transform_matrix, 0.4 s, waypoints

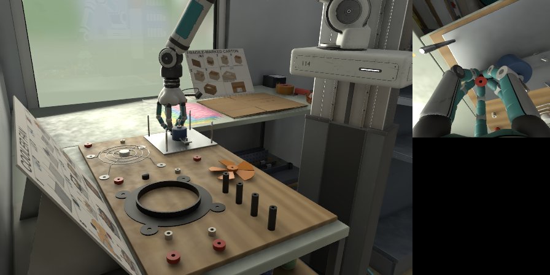R 340 -475 874, 0 0 -100, 100 2 0, 24, tips 0 -19 147, 18 -6 147, 12 16 146, -12 16 147, -20 -6 147. Base. Camera 1072 445 1243, -66 -67 -33, -71 70 1
matrix: -0.018 1.000 0.001 0.340 1.000 0.018 -0.001 -0.475 -0.001 0.001 -1.000 0.874; gripper: 0.024; thumb: 0.000 -0.019 0.147; index: 0.018 -0.006 0.147; middle: 0.012 0.016 0.146; ring: -0.012 0.016 0.147; little: -0.020 -0.006 0.147
base: 0.000 0.000 0.000

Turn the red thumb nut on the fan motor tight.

matrix: -0.017 1.000 0.003 0.340 1.000 0.017 -0.002 -0.475 -0.002 0.003 -1.000 0.874; gripper: 0.028; thumb: 0.000 -0.022 0.146; index: 0.020 -0.007 0.147; middle: 0.013 0.017 0.146; ring: -0.013 0.017 0.147; little: -0.021 -0.007 0.147
